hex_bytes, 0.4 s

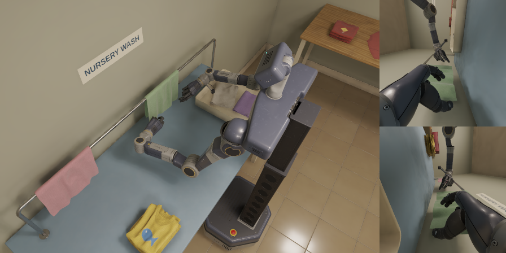R -13 1297 1248, -80 59 -6, -20 -37 -91, 68, tips 15 5 124, 24 88 126, 6 89 125, -10 41 66, -21 39 59. L -178 1287 1019, -24 55 80, -81 35 -48, 64, tips 15 -8 124, 24 -86 125, 7 -87 125, -10 -40 66, -21 -39 60. Base. Camera 2218, 2 79 61, 100 -3 0

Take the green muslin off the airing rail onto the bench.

74C7C6A097F87F97EF49280080080080080080080080080080080080080080080076884DA1182080581D535800800800800800800800800800800800800800800800800800800
